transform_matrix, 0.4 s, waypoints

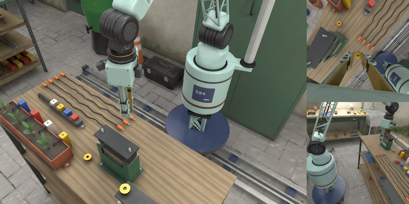R 663 -251 1023, 0 0 -100, -99 -16 0, 29. Base. Camera 1239 35 1695, -67 -21 -71, -30 95 0
matrix: 0.160 -0.987 0.003 0.663 -0.987 -0.160 -0.003 -0.251 0.004 -0.003 -1.000 1.023; gripper: 0.029
base: 0.000 0.000 0.000

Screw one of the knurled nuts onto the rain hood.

matrix: 0.677 -0.736 -0.001 0.726 -0.736 -0.677 -0.005 -0.270 0.003 0.004 -1.000 1.099; gripper: 0.016
